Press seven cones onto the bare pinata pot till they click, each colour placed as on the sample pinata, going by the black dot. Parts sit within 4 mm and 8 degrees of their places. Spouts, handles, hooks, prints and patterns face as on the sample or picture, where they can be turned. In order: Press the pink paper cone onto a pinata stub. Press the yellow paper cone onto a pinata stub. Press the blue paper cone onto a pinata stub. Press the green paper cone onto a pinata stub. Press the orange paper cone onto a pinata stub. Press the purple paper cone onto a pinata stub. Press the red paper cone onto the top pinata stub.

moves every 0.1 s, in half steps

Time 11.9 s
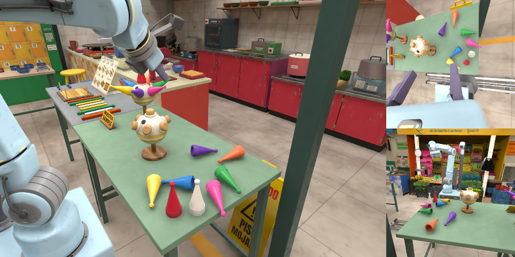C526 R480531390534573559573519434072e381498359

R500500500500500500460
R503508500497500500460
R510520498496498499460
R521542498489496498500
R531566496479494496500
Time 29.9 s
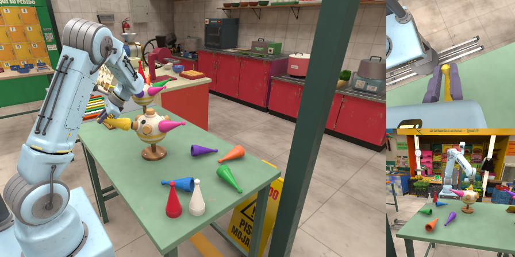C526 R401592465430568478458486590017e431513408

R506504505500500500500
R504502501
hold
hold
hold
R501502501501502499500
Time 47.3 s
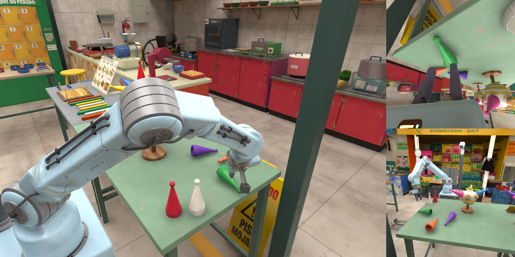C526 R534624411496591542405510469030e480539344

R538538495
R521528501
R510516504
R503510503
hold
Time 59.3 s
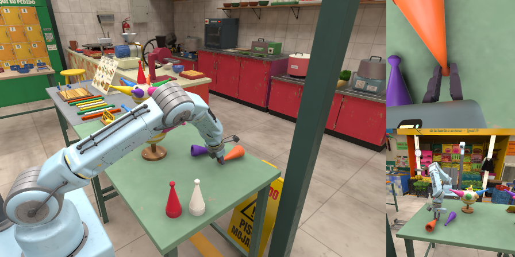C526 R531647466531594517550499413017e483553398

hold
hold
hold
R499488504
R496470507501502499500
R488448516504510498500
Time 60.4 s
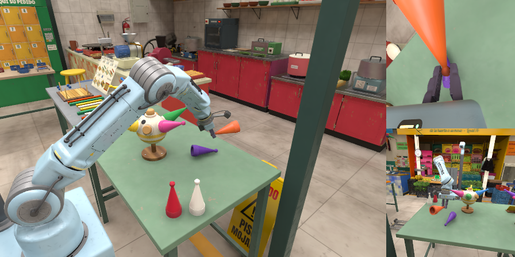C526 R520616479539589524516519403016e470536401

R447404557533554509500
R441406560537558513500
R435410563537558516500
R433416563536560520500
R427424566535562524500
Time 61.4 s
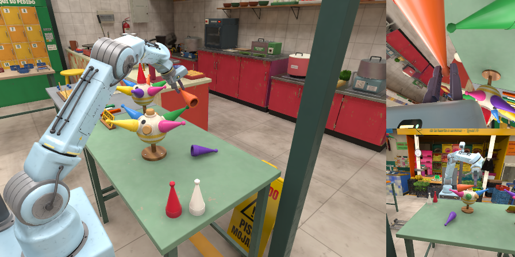C526 R479577516541586530416548474016e440525420

R408494581515558514500
R412512579510554510500
R423530570506548503500
R435542563503540500500
R449548551503532497500
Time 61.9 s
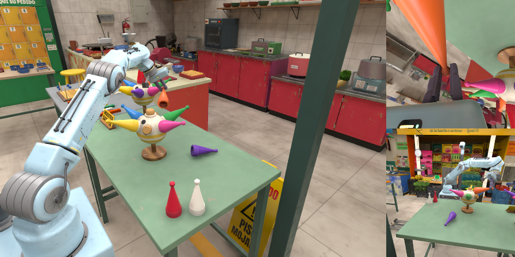C526 R458583536547587517412544518016e423544445

R462554541501524496500
R475548523500516497500
R487536507501508499500
R496522499
R497508494500502500500
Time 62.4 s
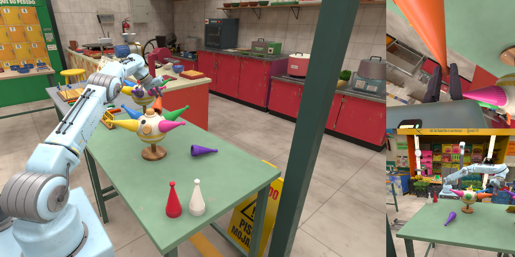C526 R453593540550586513415546527016e417556453

R500506497
hold
R501500499
hold
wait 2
R500502497501500501500
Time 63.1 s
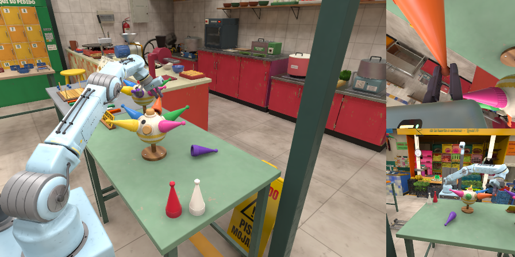C526 R453594539550586512415546527016e417556453

R500502494501502501500
R501502490
R500504489
R498506484
R498506484
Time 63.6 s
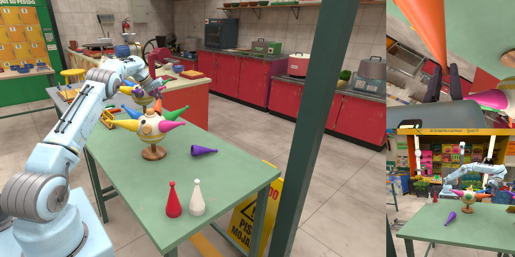C526 R453595537550586512415545529016e418550450

R498506482
R498508482
R499506483
R500506486
R500506486e511486488
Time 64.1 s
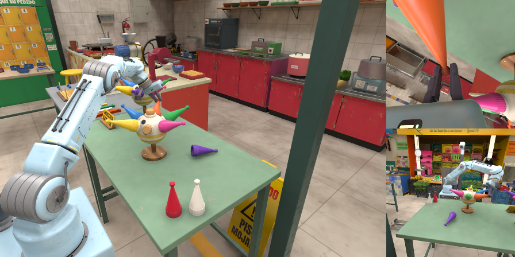C526 R453597532550586512415545529016e419544445

R500506486
R501508487
R501508487499502501500
hold
hold
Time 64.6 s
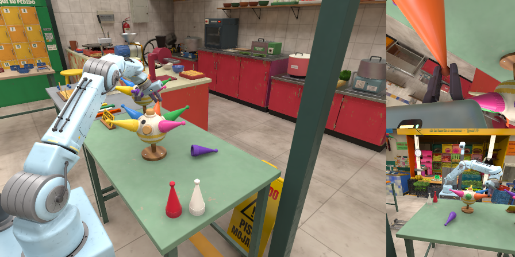C526 R452597532550585514415545528016e420542444

R500502494
R500500500
R499498501
hold
hold
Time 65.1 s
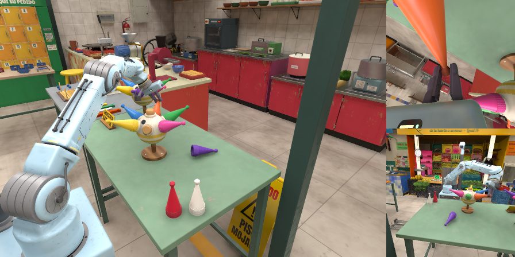C526 R453597532550586513415545528016e420544445

R500498500500502500513
R500500500
hold
hold
hold
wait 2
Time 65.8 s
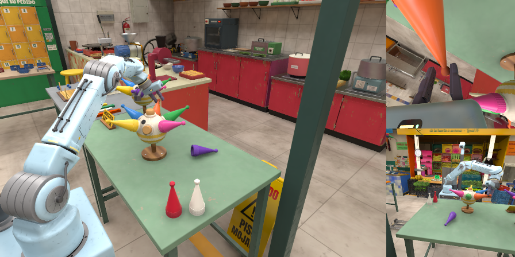C526 R452597532550586512416545529030e420544445

R490492499
R482482499
R476474496500498500500
R480470492500494503500
R502466477503486508500
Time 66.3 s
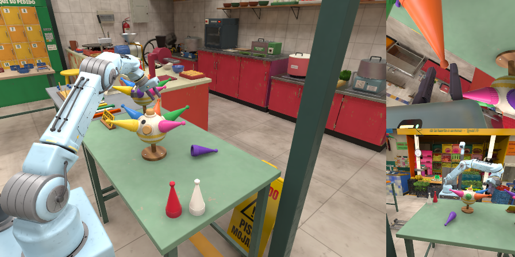C526 R448592531549586513415544527030e417541444

R530462462506478511500
R558462444507464513500
R573466434509452511500e570424396
R586476429507444507500e561434398
R588488432506438500500e550450409
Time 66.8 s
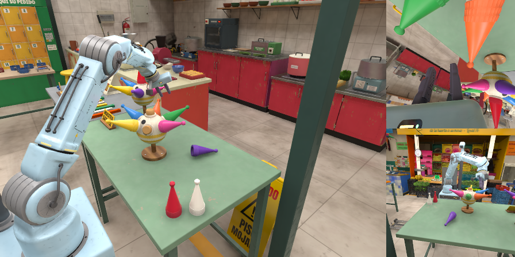C526 R464583516532588534407536496030e432522421

R593504434502436489500e554470422
R600516432496434477500
R603528435489432471500
R603544440482430467500
R600558446475430468500
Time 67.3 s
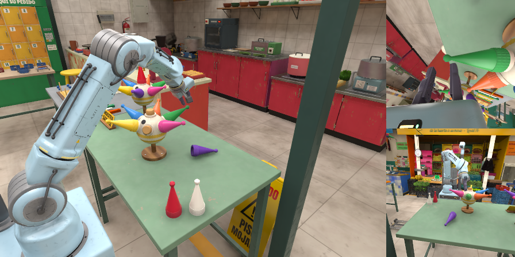C526 R491589498525586545437550440030e450520403

R598566452469432471500
R591576459468432478500e596574483
R587584463466434487500e610600485
R581586469469442498500e593608500
R569584480470446505500e571612518
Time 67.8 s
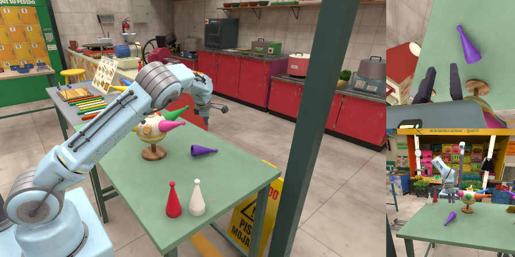C526 R515610487515594531493532405030e476542399

R556582487475452509500e557614527
R548578490482464513500e538602533
R532562495488476510500e518578533
R518544501493484507500e507552528
R510526501496490504500
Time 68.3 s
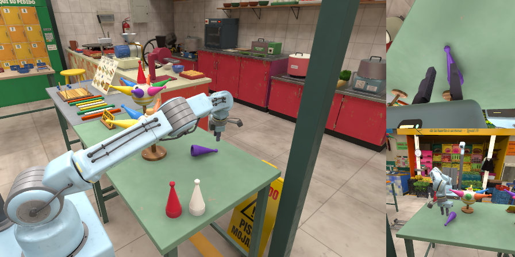C526 R526628485498598518521518404030e485566407

R503514500
R500508500500498500500
hold
R501500501
hold
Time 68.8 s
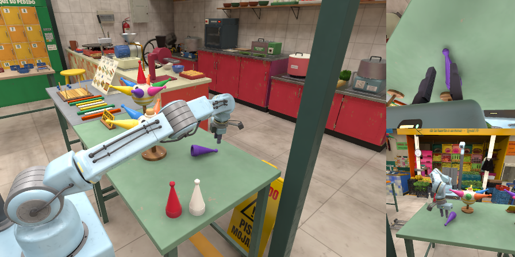C526 R527631485497599517523517404030e485568408

hold
hold
R499514501
R499530504
R497550509
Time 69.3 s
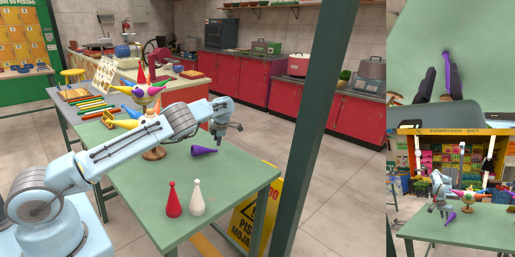C526 R527635485497599517523517404030e485570409

R498560511
R498556511
R497540509
R499526504
R501516501
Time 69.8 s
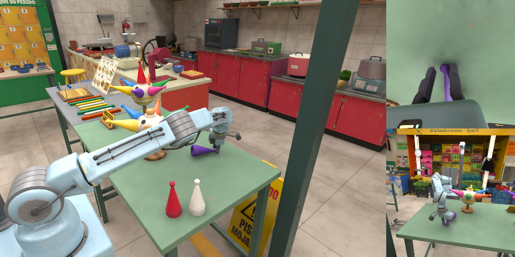C526 R526647488497599517523517404030e486577412

R500508500
hold
hold
hold
R500500500500500500470
hold
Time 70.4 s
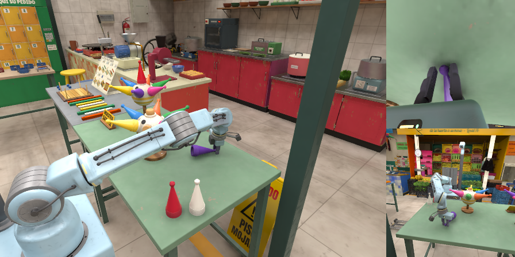C526 R526647488497599517523517404022e486578412

hold
hold
hold
hold
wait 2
R503490494
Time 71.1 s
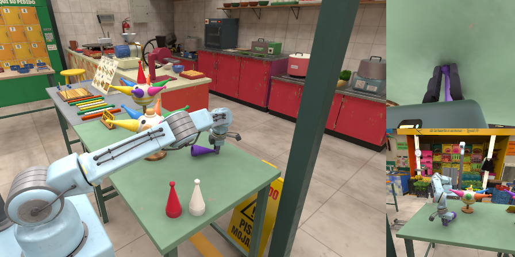C526 R526647487497599517523517404017e486578412

R505476486499502499500
R505462463498510493500
R502456439498518487500e511424433
R496454422498526484500e505410422
R486460421498530482500e491404428
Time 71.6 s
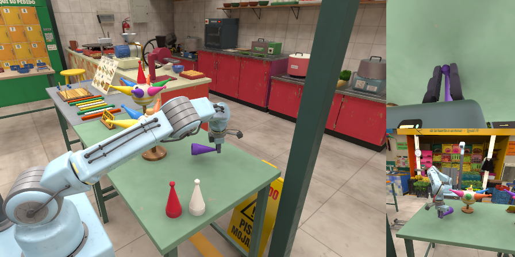C526 R527637473510598515509514401017e487562399

R476462420499534480500
R468460418502538480500
R459458418505544480500
R451458424509546484500
R444458425512548487500e432410464
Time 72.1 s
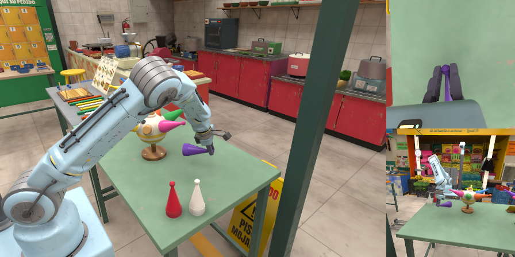C526 R516625452532594512474521406017e475534385

R434454427515554492500
R421450426516560498500
R409448431513564504500
R403450436510564510500
R396448444503566514500
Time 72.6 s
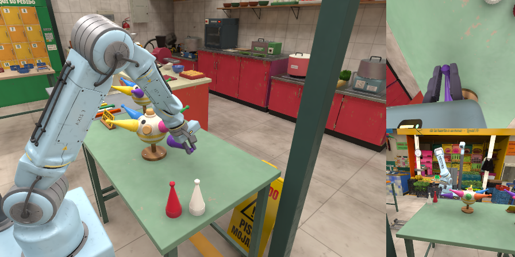C526 R492612433536593503428530438017e451512376

R391450452495566517500e420456485
R386450467485562516500e432468499
R382450477475560515500e442480514
R380452494466556512500
R383456508461550510500
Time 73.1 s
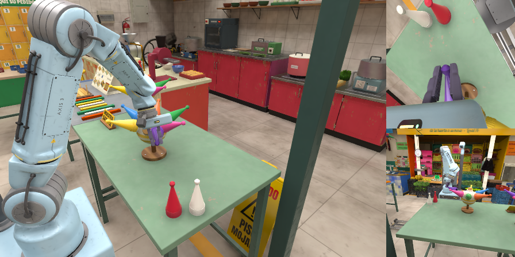C526 R461598426519593469402514483017e432503377

R400464521462538505500
R422474531468528502500
R446484531477516501500
R467494526489508500500
R484500520494504500500
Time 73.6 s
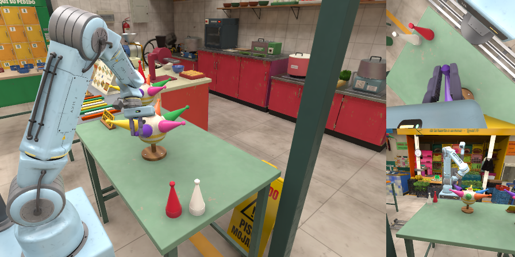C526 R445593433510585448401512499017e434507390

R493502513
R499502507
R500500503
hold
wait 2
R499500501501500501500
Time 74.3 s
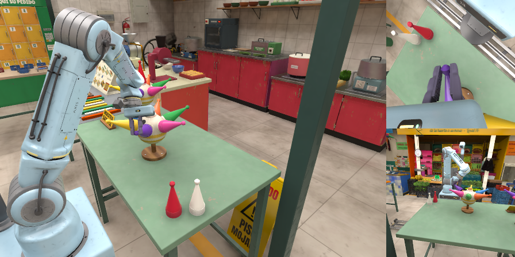C526 R445594434510584447401512500017e435508392

R499500504501498501500
R500502506
R500504508
R500506514
R501506517
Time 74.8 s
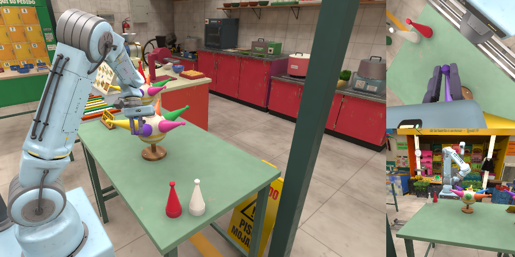C526 R444594436510585447401511499017e436509394

R502508518
R501508517
R501506517
R500504514
R502506513
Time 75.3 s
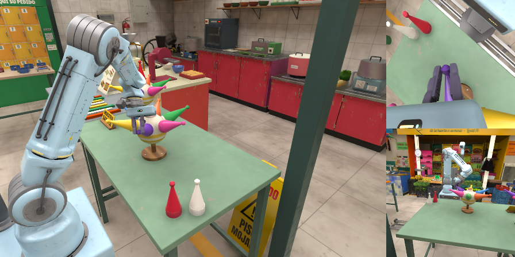C526 R445596441510584447401511499017e438511398

R500506514
hold
R502504513
hold
hold
R502502504
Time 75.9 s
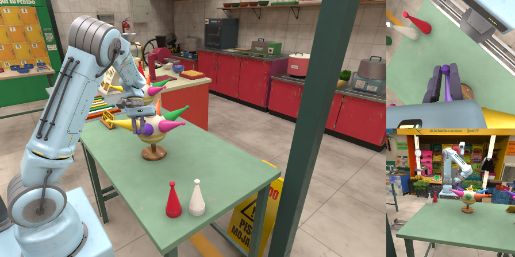C526 R445596441510584447401511500017e439512399

R500500497
R498498496
hold
hold
R499500499500498500513
hold
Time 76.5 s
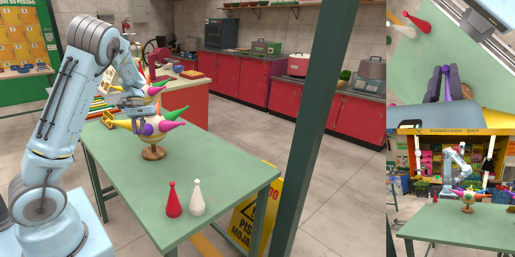C526 R445596441510584447401511499017e438511398

R500500500
hold
hold
hold
hold
R495492506e503500500
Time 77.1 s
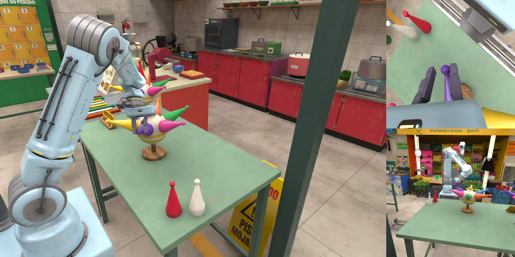C526 R445596441510584447401511499030e438511398

R489482512
R486472515503498500500
R488468510504496498500
R500468486507490496500
R516470457511482494500
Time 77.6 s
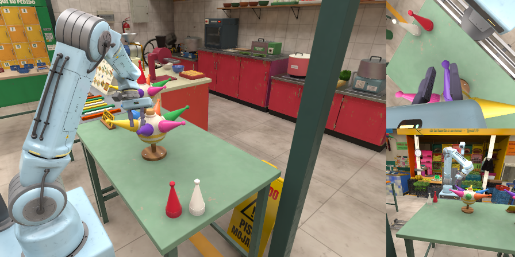C526 R443588441515586452401514493030e434508395

R535484428517470494500
R551502414520458494500
R561522409513452498500
R564538412506450505500
R570548414496454516500
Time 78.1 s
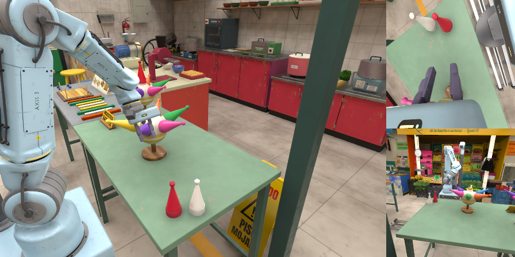C526 R458593417530591471412515456030e416498373

R572546414491460522500
R570538423492472520500
R559530435495484514500
R544524451496492507500
R530520468
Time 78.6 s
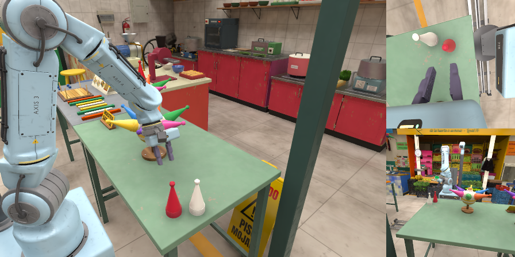C526 R474602399523593471420500439030e423499369

R515514484
R505512491
hold
R501502499
hold
hold
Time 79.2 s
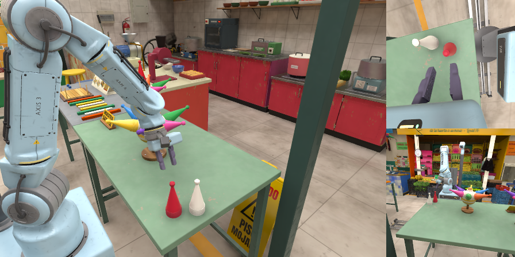C526 R475604397523593471420501439030e425500369

hold
R503512497
R507528493e531510496
R511546486
R515556481
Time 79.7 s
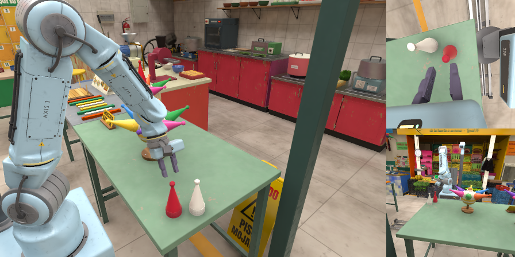C526 R477612395523593470420501440030e431502369

R512552484
R510538490
R505524491
R503514494
R501506499
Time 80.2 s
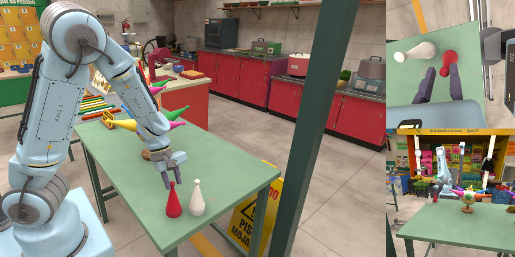C526 R479620392523593470420501439030e440505370

R500502500
hold
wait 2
R500500500499500499470
hold
hold
